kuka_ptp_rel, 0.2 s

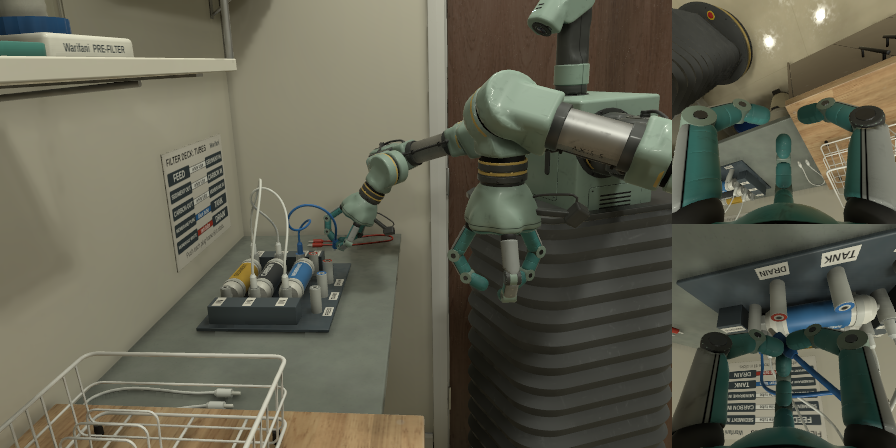R joints 58 58 -69 139 87 -135 95, 450 -320 121, 52 -30 -80, 81 47 35, 9, tips 0 -9 128, 13 4 132, -13 7 133. L joints 94 70 -75 113 -132 136 66, 405 385 253, -1 -1 -100, 31 95 -1, 32, tips 0 24 133, 21 -13 132, -21 -13 133. Torso joints 444. Base. Camera 777 1004 552, -23 -93 -27, -96 26 -6

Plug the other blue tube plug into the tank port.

R: PTP_REL {A1 2.83, A2 -3.54, A3 -4.17, A4 0.55, A5 4.31, A6 -5.41, A7 16.77}
R: GRIP(0.0)
